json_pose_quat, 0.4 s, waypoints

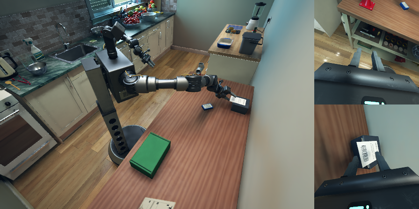R 776 -539 94, 67 -50 -54, 29 -50 82, 50. L 467 191 149, 48 -57 -67, -77 -64 0, 31. Base. Camera -169 -1003 883, 35 63 -69, 86 -51 -4
{"right": {"position": [0.776, -0.539, 0.094], "rotation": [0.399, 0.825, 0.301, 0.263], "gripper": 0.050}, "left": {"position": [0.467, 0.191, 0.149], "rotation": [0.173, 0.827, -0.387, 0.368], "gripper": 0.031}, "base": [0.000, 0.000, 0.000]}

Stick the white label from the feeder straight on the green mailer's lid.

{"right": {"position": [0.779, -0.542, 0.095], "rotation": [0.399, 0.825, 0.301, 0.264]}, "left": {"position": [0.466, 0.191, 0.149]}, "base": [0.000, 0.000, -0.001]}
